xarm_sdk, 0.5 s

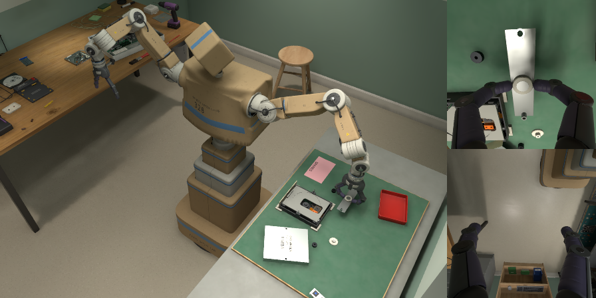R 309 -468 268, 0 0 -100, 0 100 0, 126, tips 0 -74 146, 0 74 147. L 78 711 52, 0 -1 -100, 2 100 -1, 29, tips 0 25 130, 0 -21 131. Base. Camera 1207 914 1386, -57 -43 -70, -59 81 -2
right.set_servo_cartesian([309.0, -467.5, 267.7, 179.9, -0.1, 180.0])
right.set_gripper_position(850)
right.move_thumb(0.0, -74.4, 146.1)
right.move_index(0.0, 73.6, 146.7)
left.set_servo_cartesian([78.1, 711.1, 52.3, -179.5, 0.2, 178.6])
left.set_gripper_position(198)
left.move_thumb(0.0, 25.0, 130.3)
left.move_index(0.0, -21.0, 131.0)
base.move(0.0, 0.0, 0.0)

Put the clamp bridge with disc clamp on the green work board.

right.set_servo_cartesian([309.0, -467.9, 267.6, 179.9, -0.1, 180.0])
left.set_servo_cartesian([77.8, 711.1, 13.8, -179.9, 0.1, 178.7])
left.set_gripper_position(97)
left.move_thumb(0.0, 20.9, 128.4)
left.move_index(0.0, -13.8, 127.7)
